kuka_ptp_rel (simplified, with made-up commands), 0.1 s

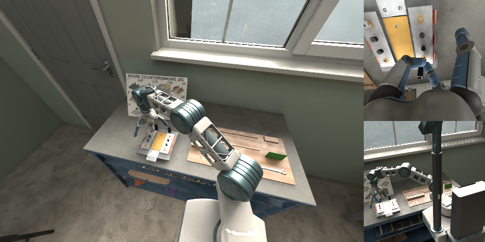R joints -12 -49 55 52 -1 73 21, 475 488 78, 0 0 -100, 77 64 0, 0, tips 0 -6 156, 98 0 156, 0 7 157, -98 0 156. Torso joints 577. Base. Camera 17 182 728, 65 16 -74, 24 -97 0

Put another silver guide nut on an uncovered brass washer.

PTP_REL {A1 -0.08, A2 0.06, A3 0.28, A4 0.00, A5 0.01, A6 -0.28, A7 0.01}
